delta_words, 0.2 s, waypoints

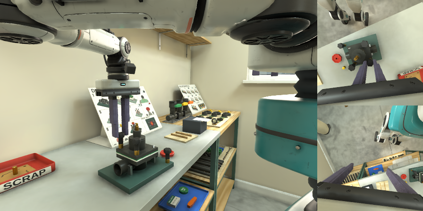R 436 -37 716, 0 100 0, -86 0 -51, 128. L -122 158 534, 0 100 0, -73 0 -68, 24. Base. Camera 1113, 0 13 99, 100 0 0

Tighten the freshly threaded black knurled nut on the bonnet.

R right 0 L right 1 near 1 cw 29 close 9 B500500500
